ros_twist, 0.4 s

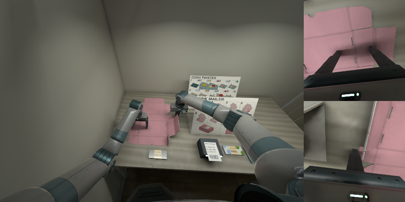R 649 -261 14, 0 0 -100, 14 99 0, 0. L 590 52 15, 0 0 -100, 14 99 0, 110. Base. Camera 126 -8 808, 68 -6 -73, -9 -100 0

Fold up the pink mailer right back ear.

right_twist: {linear: {x: 0.002, y: 0.016, z: 0.002}, angular: {x: 0.00, y: 0.00, z: 0.00}}
right_gripper: {position: 0.000}
left_twist: {linear: {x: 0.000, y: 0.001, z: 0.000}, angular: {x: 0.00, y: 0.00, z: 0.00}}
left_gripper: {position: 0.110}
cmd_vel: {linear: {x: 0.000, y: 0.000}, angular: {z: 0.000}}
